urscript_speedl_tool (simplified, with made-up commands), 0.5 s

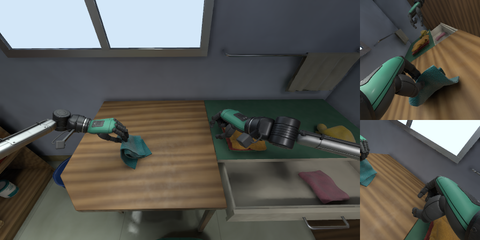R 130 400 352, -34 91 23, -38 -36 85, 16, tips 15 25 124, 15 68 125, 7 44 74, -10 40 66, -21 39 60. L -247 496 376, 41 91 6, -90 42 -13, 2, tips 15 -43 122, 16 -61 126, 3 -59 126, -13 -53 122, -28 -53 109. Base. Head 0 41. Camera 1375, 0 70 71, 100 0 0

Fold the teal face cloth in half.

right: speedl(in_tool([0.028, 0.006, -0.002, -0.12, 0.25, 0.27]), a=5)
right: rq_move(212)
right: set_thumb([0.000, 0.000, 0.000])
right: set_index([0.000, 0.000, 0.000])
right: set_middle([0.000, 0.000, 0.000])
right: set_ring([0.000, 0.000, 0.000])
right: set_little([0.000, 0.000, 0.000])
left: speedl(in_tool([-0.021, -0.118, -0.082, -0.18, -0.05, -0.13]), a=5)
left: rq_move(255)
left: set_thumb([0.000, 0.000, 0.000])
left: set_index([0.000, 0.000, 0.000])
left: set_middle([0.000, 0.000, 0.000])
left: set_ring([0.000, 0.000, 0.000])
left: set_little([0.000, 0.000, 0.000])
set_base([0.000, 0.000, 0.000])
set_head([0.00, 0.00])
